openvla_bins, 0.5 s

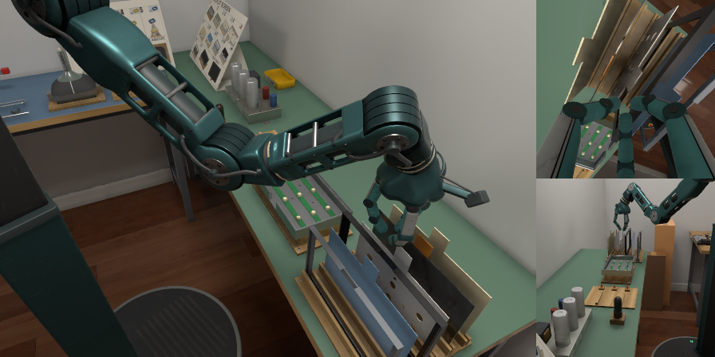R 212 87 603, -1 77 64, -90 27 -33, 16, tips 0 -16 152, 14 8 152, -14 8 152. Base. Camera 643, -1 -77 -64

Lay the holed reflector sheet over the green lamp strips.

138 141 114 128 131 129 28 128 128 128 128 128 128 128 128 128 128 128 128
